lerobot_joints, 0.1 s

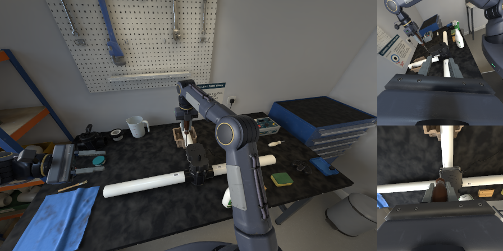R joints -17 47 -4 44 -16 93 -165, 603 -133 304, 0 1 -100, -2 -100 -1, 27. L joints 56 9 35 100 46 87 36, 404 210 374, 14 -94 -30, -88 3 -48, 42. Torso joints 576. Base. Camera 58 -19 744, 78 -18 -61, -23 -97 0
{"right_j1.pos": -17.3, "right_j2.pos": 47.1, "right_j3.pos": -4.1, "right_j4.pos": 44.2, "right_j5.pos": -16.0, "right_j6.pos": 93.2, "right_j7.pos": -164.7, "right_grip.pos": 25, "left_j1.pos": 56.0, "left_j2.pos": 9.4, "left_j3.pos": 35.2, "left_j4.pos": 100.0, "left_j5.pos": 46.2, "left_j6.pos": 86.8, "left_j7.pos": 36.2, "left_grip.pos": 38, "t1.pos": 576.5, "forward.pos": 0.0, "left.pos": 0.0, "turn_left.pos": 0.0}

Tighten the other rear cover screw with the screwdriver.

{"right_j1.pos": -17.2, "right_j2.pos": 47.0, "right_j3.pos": -4.1, "right_j4.pos": 44.9, "right_j5.pos": -16.1, "right_j6.pos": 92.7, "right_j7.pos": -164.6, "right_grip.pos": 0, "left_j1.pos": 56.0, "left_j2.pos": 9.4, "left_j3.pos": 35.2, "left_j4.pos": 100.0, "left_j5.pos": 46.2, "left_j6.pos": 86.8, "left_j7.pos": 36.2, "left_grip.pos": 38, "t1.pos": 576.5, "forward.pos": 0.0, "left.pos": 0.0, "turn_left.pos": 0.0}
